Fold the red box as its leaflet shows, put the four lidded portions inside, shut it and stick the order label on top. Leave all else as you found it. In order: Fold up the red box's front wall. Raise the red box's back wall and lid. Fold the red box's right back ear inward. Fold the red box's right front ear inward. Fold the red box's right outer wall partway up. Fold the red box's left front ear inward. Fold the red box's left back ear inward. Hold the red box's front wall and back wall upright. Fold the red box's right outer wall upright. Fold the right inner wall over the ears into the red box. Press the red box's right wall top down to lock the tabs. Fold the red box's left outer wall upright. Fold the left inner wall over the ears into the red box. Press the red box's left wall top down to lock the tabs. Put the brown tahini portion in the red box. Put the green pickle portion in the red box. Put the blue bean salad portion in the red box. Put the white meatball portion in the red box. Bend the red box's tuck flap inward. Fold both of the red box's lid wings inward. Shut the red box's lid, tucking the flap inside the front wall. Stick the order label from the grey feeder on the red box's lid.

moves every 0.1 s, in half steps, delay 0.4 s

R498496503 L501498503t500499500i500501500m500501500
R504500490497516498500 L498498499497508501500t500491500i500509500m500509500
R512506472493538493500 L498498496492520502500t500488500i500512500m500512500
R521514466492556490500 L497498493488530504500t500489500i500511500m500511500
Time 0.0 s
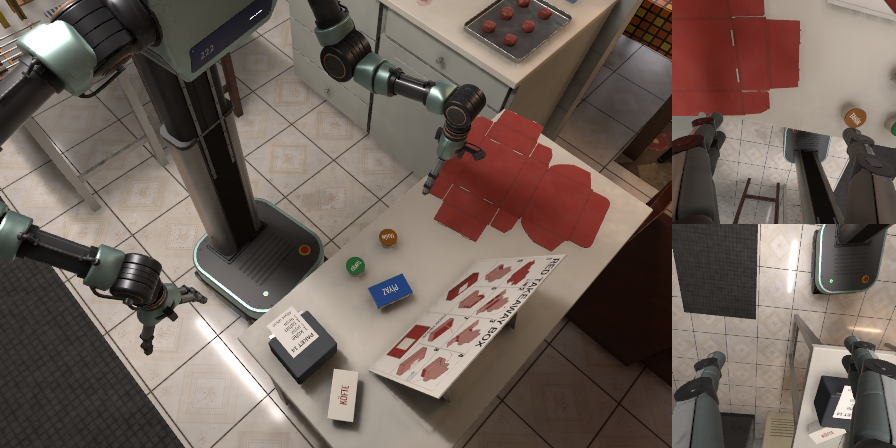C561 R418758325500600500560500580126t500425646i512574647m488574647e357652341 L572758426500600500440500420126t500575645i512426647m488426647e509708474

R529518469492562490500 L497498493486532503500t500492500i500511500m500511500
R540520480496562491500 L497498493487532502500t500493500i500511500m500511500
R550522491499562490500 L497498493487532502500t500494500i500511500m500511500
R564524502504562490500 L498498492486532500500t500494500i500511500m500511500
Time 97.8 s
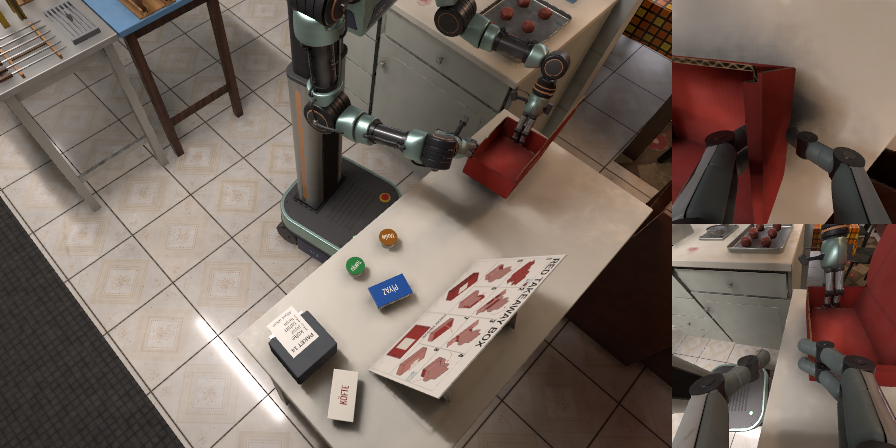C561 R588765456542562566583502445030t500476645i512523646m488523646e498741461 L645796483482591462557541571003t500509642i512489644m488488644e589735548

L500496504491500506500
hold
hold
hold
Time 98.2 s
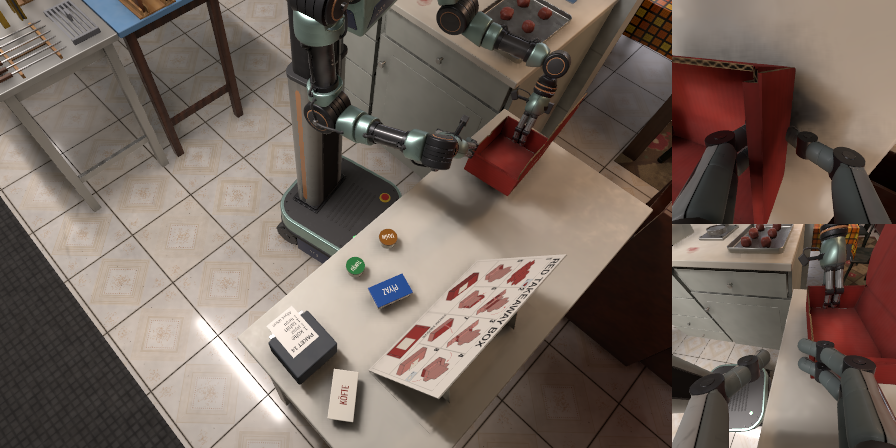C561 R588765456542562566583502445030t500476645i512523646m488523646e498741461 L646796483479588457555547569003t500509642i512489644m488488644e591734550

hold
L497498501
L496498500
L496498500499500502500
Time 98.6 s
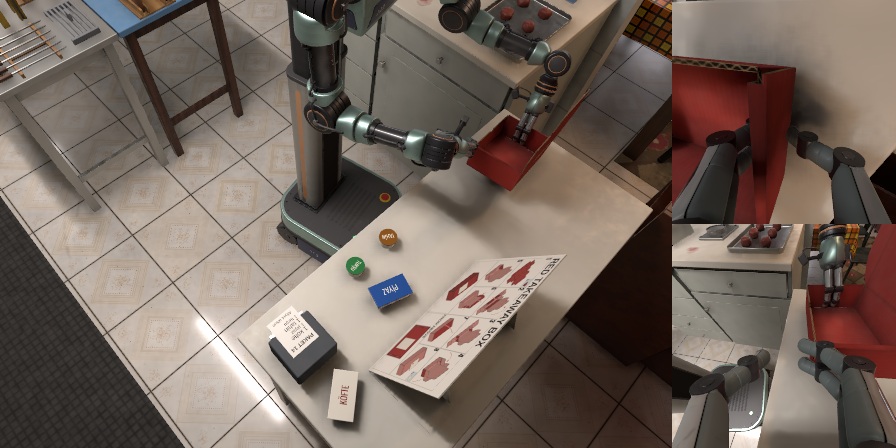C561 R588765456542562566583502445030t500476645i512523646m488523646e498741461 L646795484476585454554551567003t500509642i512490644m488489645e592734551

hold
hold
hold
hold
hold
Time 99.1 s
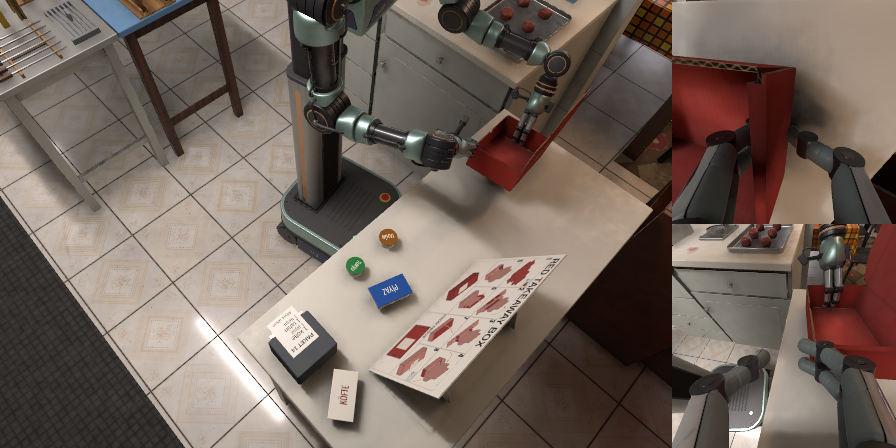C561 R588765456542562566583502445030t500476645i512523646m488523646e498741461 L645795483476585454554551567003t500509642i512490644m488489645e592734551

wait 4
L495498497511500490500t500489495i500511495m500512494
L493500493522500480500t500500501i500501500m500501500
L490498489526500476500t500501500i500499500m500499500
L489498491529500476500t500502500i500498500m500498500
L491498492529500476500t500504499i500497499m500497499
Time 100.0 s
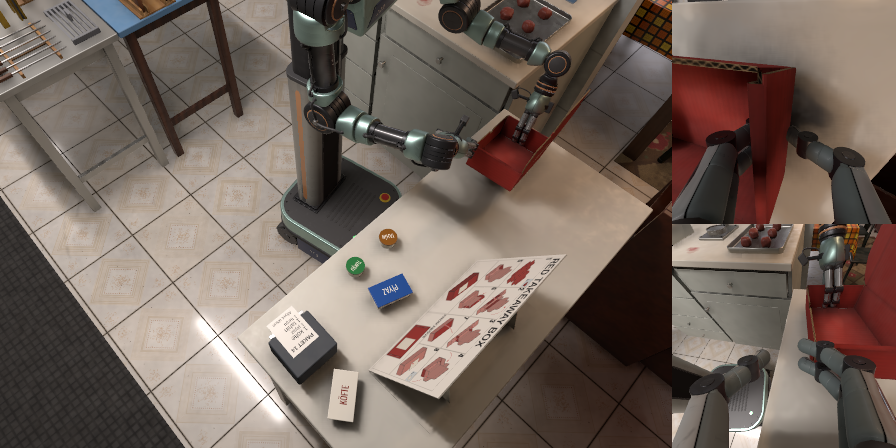C561 R588765456542562566583502445030t500476645i512523646m488523646e498741461 L645795484476586454554551567003t500510642i512490644m488489645e592734551

L491498492528500477500i500497499
L493478496518500486500t500503500
L496456500t500503501i500496501m500497501
L501446503i500497501
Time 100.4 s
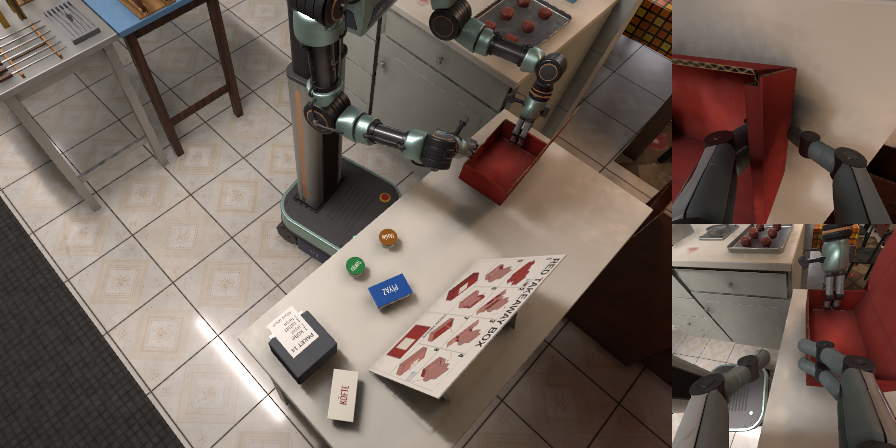C561 R588765456542562566583502445030t500476645i512523646m488523646e498741461 L644796482491596472561527575009t500512643i512487645m488486646e585735545

L501446503t500505503i500496502m500497502
L502444504501500503500t500501501i500500501m500501500
L502450508500502507500t500503502i500498501m500499501
L511464521500502514500i500499500
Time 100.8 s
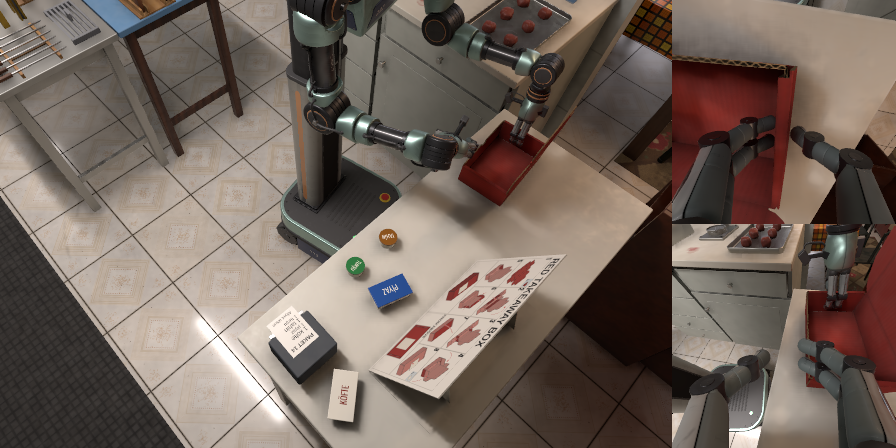C561 R588765456542562566583502445030t500476645i512523646m488523646e498741461 L644790481500599483562514577016t500516643i512484645m488483645e579735538

L516478531501504522500i500499500
L512490526501502517500
L504494512
hold
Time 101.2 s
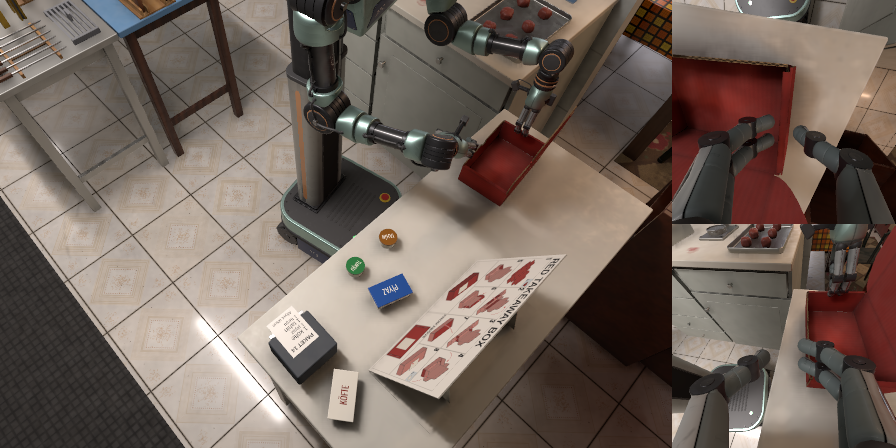C561 R588765456542562566583502445030t500476645i512523646m488523646e498741461 L644780483496598483562516576021t500519645i512481646m488481647e581735537

hold
hold
hold
L500504496500502500500
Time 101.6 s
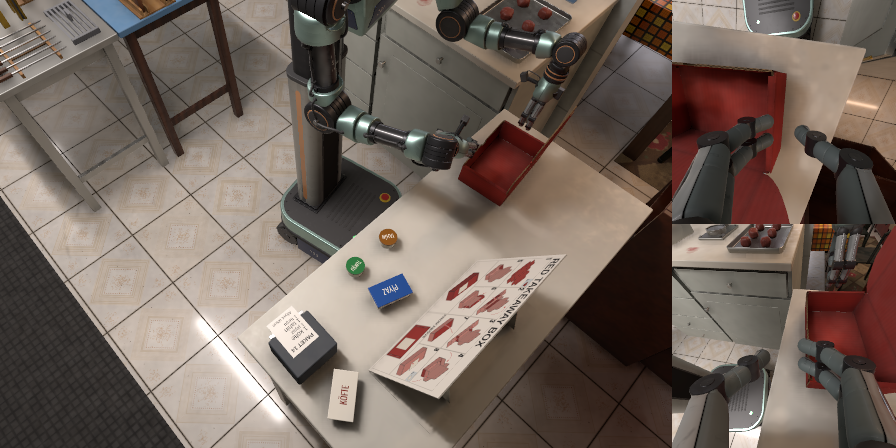C561 R588765456542562566583502445030t500476645i512523646m488523646e498741461 L646778487487598484561521576022t500520646i512481646m488481647e589733540

L504508490
L504510486500502500500
L503510488
L500514493
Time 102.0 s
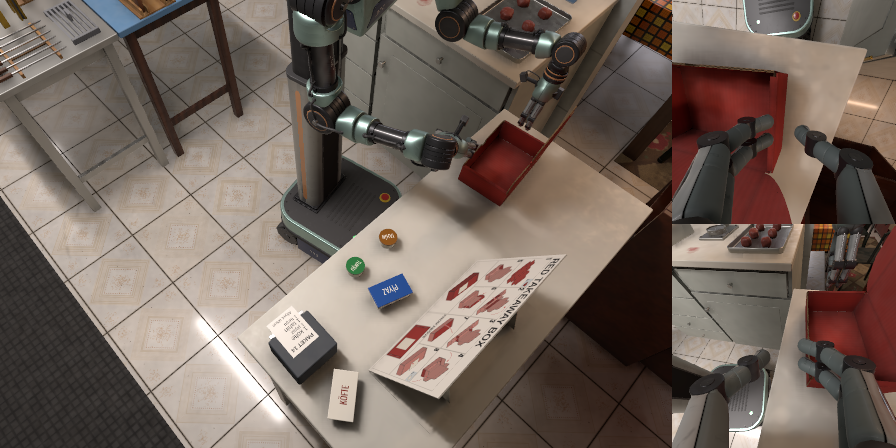C561 R588765456542562566583502445030t500476645i512523646m488523646e498741461 L646778486487598484562521576022t500520646i512481646m488481647e588733540

L501516498
L499518502
L498518503
L500518504i500500501
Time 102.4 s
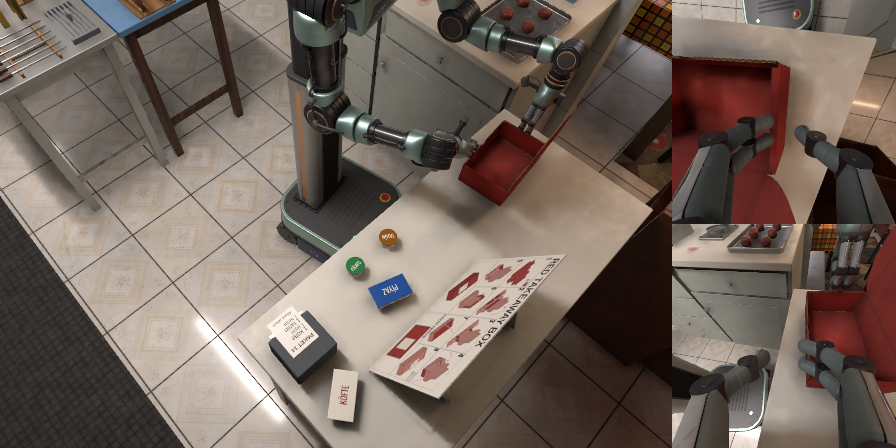C561 R588765456542562566583502445030t500476645i512523646m488523646e498741461 L647781484486598484562521575022t500520646i512481646m488481647e590732538

Lm500501500
hold
hold
hold
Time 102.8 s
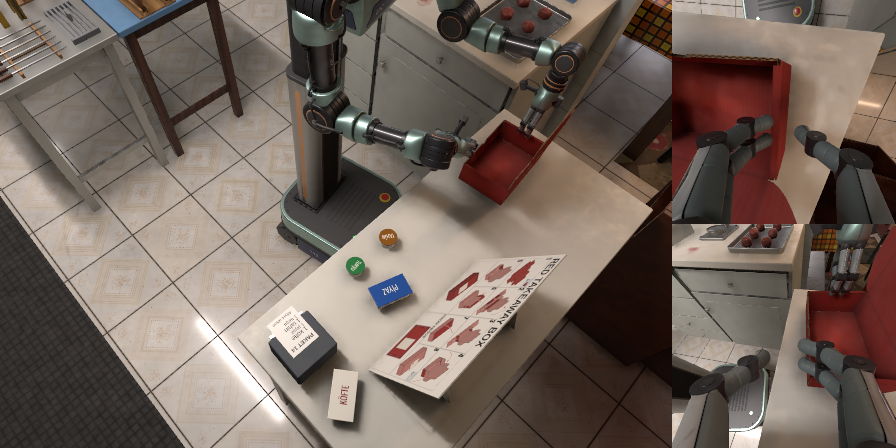C561 R587764456542562566583502445030t500476645i512523646m488523646e498741461 L647784483486598483563521575023t500520646i512480646m488480647e590732538

R496498502
L497498501
hold
R498498499497498501500t500502500i500498500m500498500 L500494500t500504500i500496500m500497500
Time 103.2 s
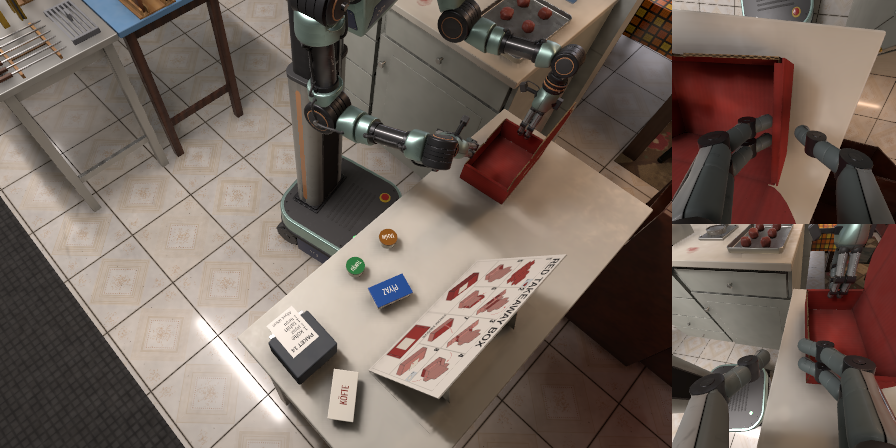C561 R588765456542562566583502445030t500476645i512523646m488523646e498741461 L647785484487598484562521575023t500520646i512481647m488480647e590732538

R493496493492494502500t500505499i500496499m500496499 L499468502t500512500i500488500m500488500
R487492483483488501500t500501500i500498500m500498500 L499440502t500520500i500480500m500480500
R474486465467476501500t500506499i500495499m500495499 L497426501t500521500i500479500m500479500
R463480449452468501500t500499501i500500501m500500501 L497432501
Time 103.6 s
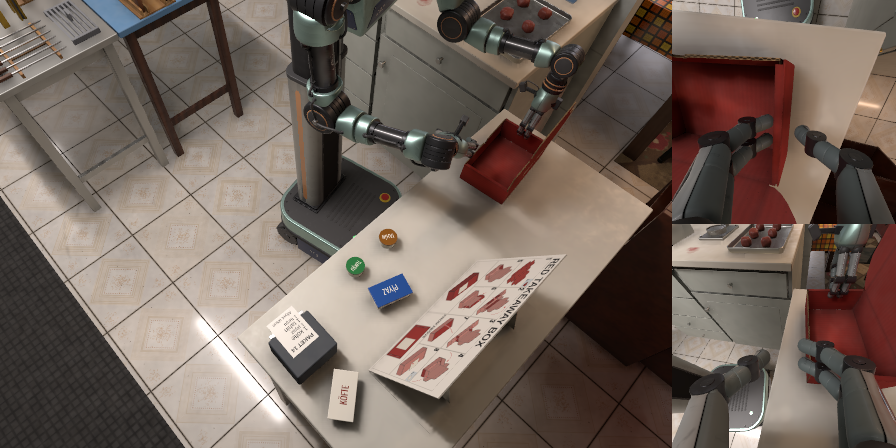C561 R588765456542562566584502445030t500476645i512523646m488523646e498741462 L647785484487598484562521575023t500520646i512481647m488480647e589732538

R459478441446466497500 L497458501
R457478440443466493500 L499482502
R455480444443468490500i500501500m500501500
R455482444441468489500
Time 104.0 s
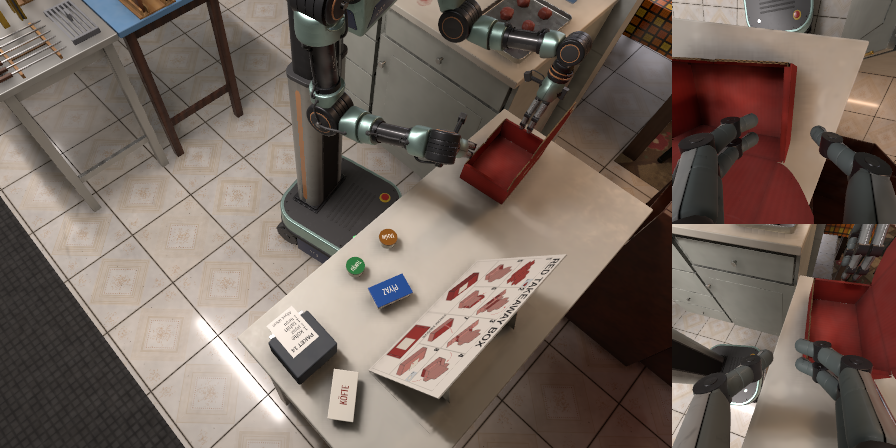C561 R584763451534573559590494456021t500481644i512519646m488519646e500741460 L647773484487598484563521575063t500541646i512461647m488461647e590731538

R459486449439468493500 L497498501
R463484453434470499500
R463482453438470509500
R461480450447466514500
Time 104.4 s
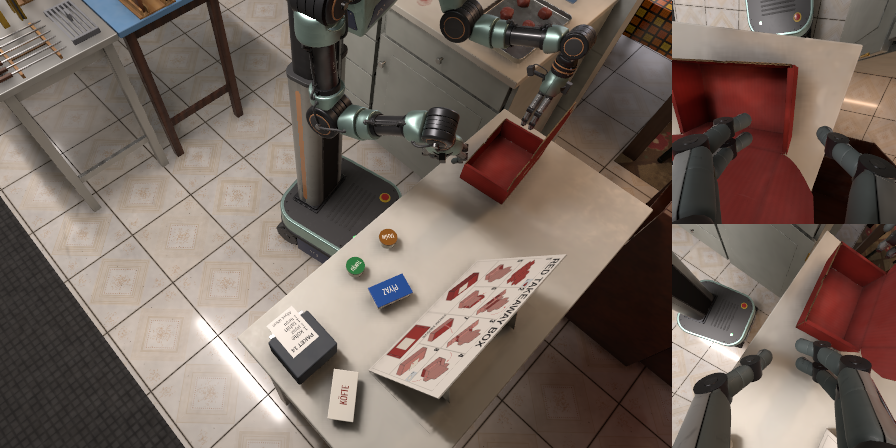C561 R575759438528590532596476485025t500478645i512520647m488520647e499741458 L647770484487598484562521575072t500545646i512456647m488457647e591731537

R458482443452460517500
R455484439452460517500
R464488452463470515500
R480492478481486507500
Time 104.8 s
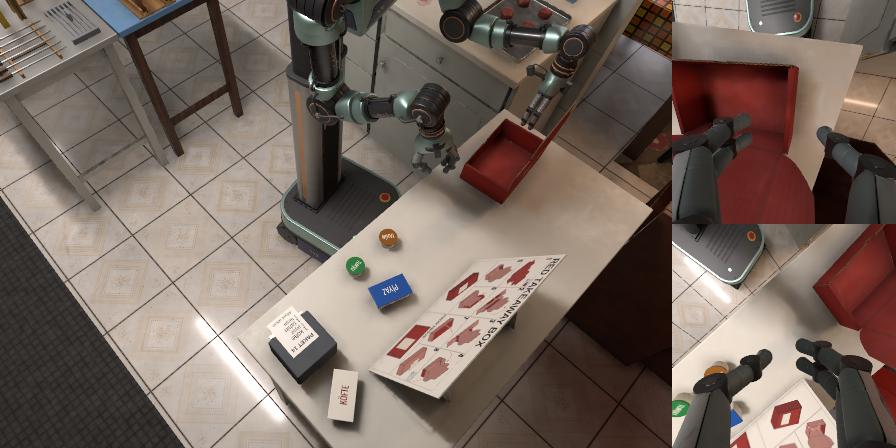C561 R567756426524597497596477518025t500478646i512521647m488521647e499741469 L647770484487598484562521575072t500545646i512456647m488456647e591731537

hold
hold
hold
hold
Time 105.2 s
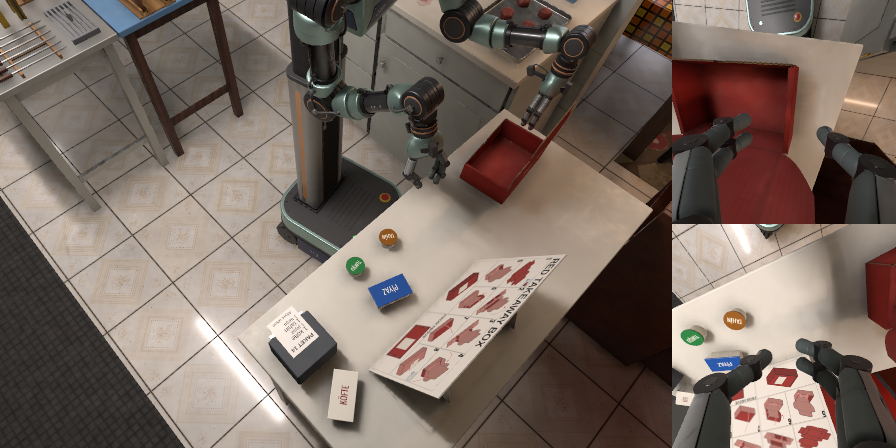C561 R560753415518595474589496545025t500478646i512521647m488521647e497741472 L647770483487598484562521575072t500545646i512456647m488456647e591731537

hold
R498500499
hold
R499500502 L499498502
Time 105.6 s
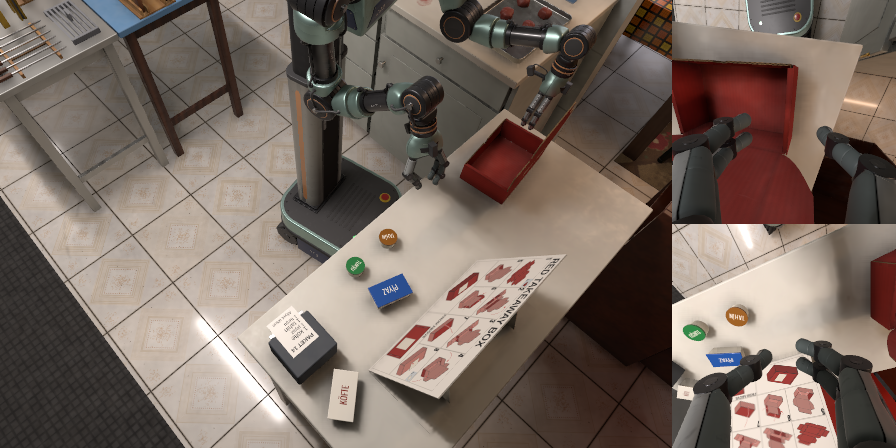C561 R560753415517595474589496545025t500478646i512521647m488521647e497741472 L647770484487598484562521575072t500545646i512456647m488456647e591731537

hold
hold
L470494540500504488500
L444492578500508477500
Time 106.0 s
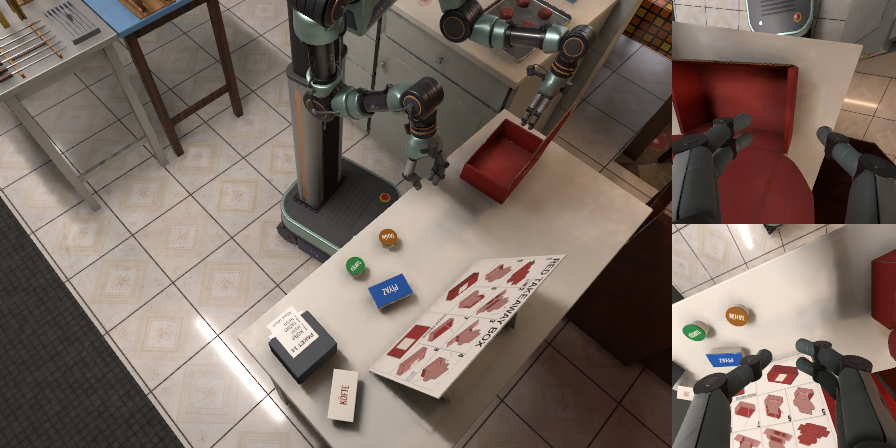C561 R560753415517595474589496545025t500478646i512521647m488521647e497741472 L647770483487598484562521575072t500545646i512456647m488456647e591731537

L427490598501510472500
L429488599500510474500
L429492599501510475500
L436494592503508476500
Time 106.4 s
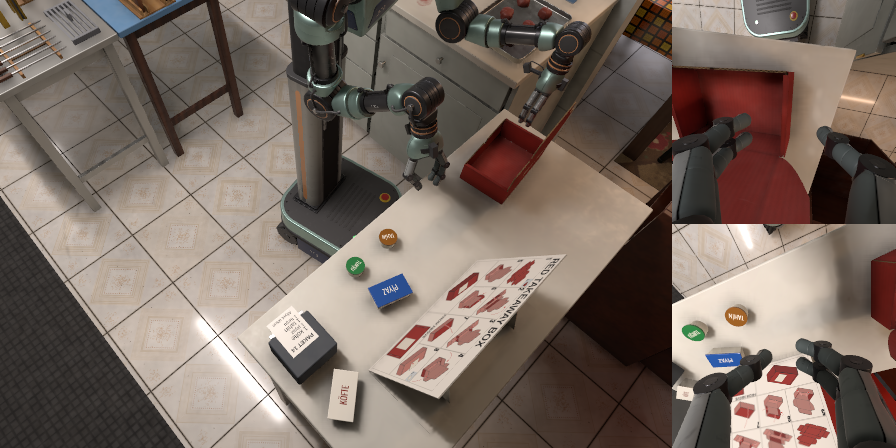C561 R560754415517595474589496545025t500478646i512521647m488521647e497741472 L644770488491598484565518574072t500545646i512456647m488456647e588733539

L459496559502506485500
L484496523501502494500
hold
hold
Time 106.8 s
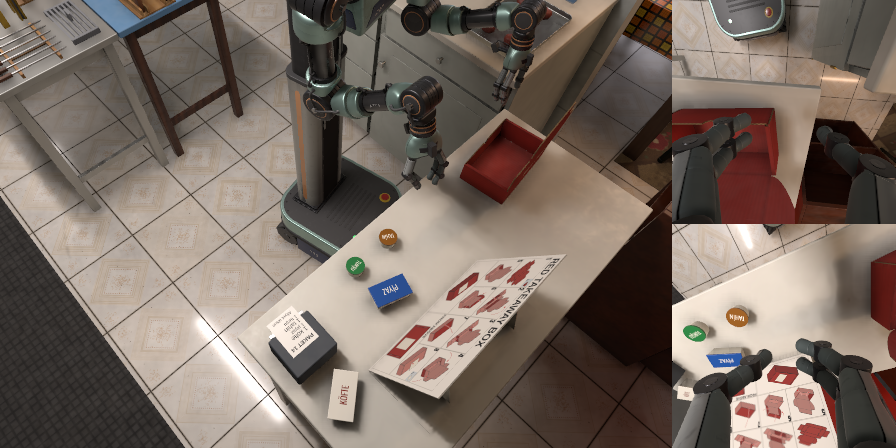C561 R559753415517595474589496545025t500478646i512521647m488521647e497741472 L630768509509598484572504569072t500545646i512456647m488456647e566741555

hold
hold
B500498499
B500492497
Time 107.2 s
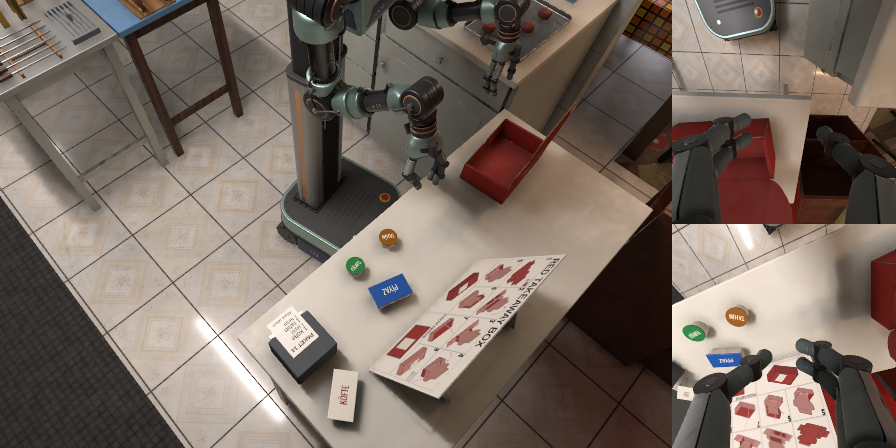C561 R560754415517595474589496545025t500478646i512521647m488521647e497741472 L627767513514598485573500568072t500545646i512456647m488456647e557741562

B500483494
B499473490
B499464486
B499456483
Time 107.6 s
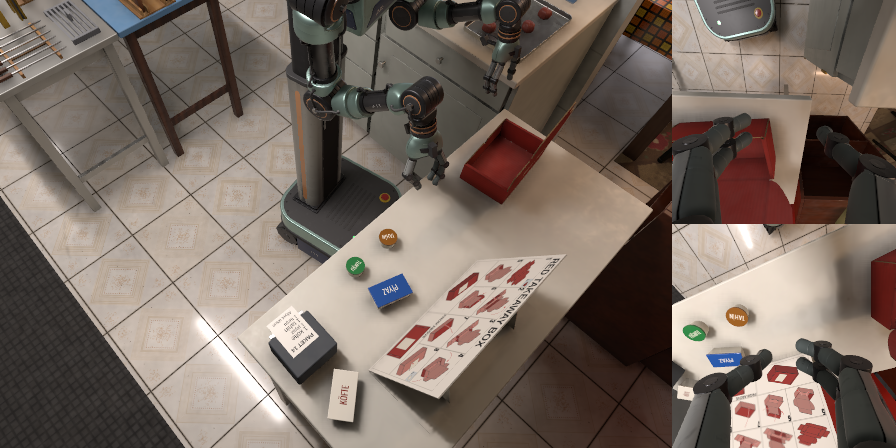C561 R559753415517595473589496545025t500478646i512521647m488521647e497741472 L626767513514598485573500568072t500545646i512456647m488456647e557741562

B498448480
B498442478
B497437476
B497433475
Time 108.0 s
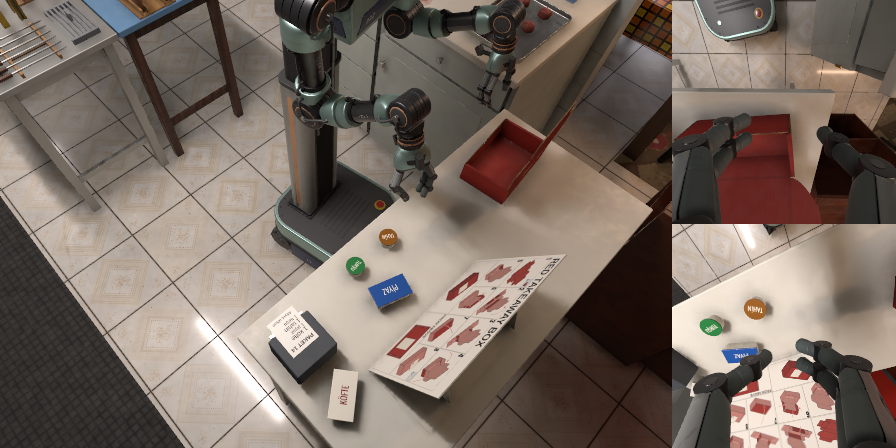C561 R549753403516595473591496542025t500478646i512521647m488521647e490741464 L619767500513598484575500566072t500545646i512456647m488456647e552741552

B497430473
L496498500 B497428472
B497427472
B497428473
